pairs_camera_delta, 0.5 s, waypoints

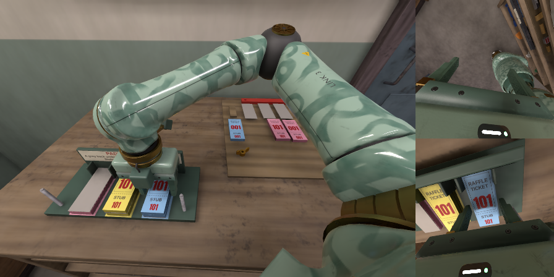R -116 120 372, 0 75 67, 100 3 -3, 62. L -435 361 85, 0 75 66, 80 -40 45, 110. Base. Head -37 41. Camera 385, 0 -75 -66

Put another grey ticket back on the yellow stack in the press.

R: position x=+26 y=-78 z=-24 rotation rx=+0.1 ry=-0.1 rz=+0.1 | L: position x=+0 y=+0 z=+0 | base forward=+0 left=+0 turn_left=+0.0
